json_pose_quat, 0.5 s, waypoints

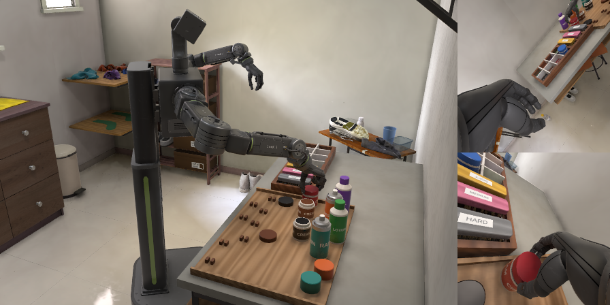R 476 -402 75, 0 0 -100, 97 26 0, 49, tips 12 7 104, 20 69 105, 5 69 105, -8 36 47, -18 35 43. L 429 331 273, 0 0 -100, -71 71 0, 15, tips 13 -25 105, 20 -53 105, 5 -54 105, -9 -34 55, -18 -33 50. Base. Camera -16 -1639 734, 15 92 -37, 99 -16 0
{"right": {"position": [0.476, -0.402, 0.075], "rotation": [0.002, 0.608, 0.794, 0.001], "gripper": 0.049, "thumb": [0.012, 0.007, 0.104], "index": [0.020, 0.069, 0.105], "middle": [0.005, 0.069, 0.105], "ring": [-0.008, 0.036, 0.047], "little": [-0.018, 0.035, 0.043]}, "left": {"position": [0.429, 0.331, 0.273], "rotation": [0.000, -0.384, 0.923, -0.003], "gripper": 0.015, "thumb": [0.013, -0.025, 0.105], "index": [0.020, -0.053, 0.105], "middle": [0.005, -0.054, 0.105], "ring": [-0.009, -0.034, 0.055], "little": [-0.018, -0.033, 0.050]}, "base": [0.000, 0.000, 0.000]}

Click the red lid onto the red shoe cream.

{"right": {"position": [0.474, -0.403, 0.089], "gripper": 0.062, "thumb": [0.012, 0.000, 0.104], "index": [0.020, 0.077, 0.105], "middle": [0.005, 0.078, 0.106], "ring": [-0.008, 0.035, 0.048], "little": [-0.018, 0.034, 0.043]}, "left": {"thumb": [0.012, -0.025, 0.104]}}
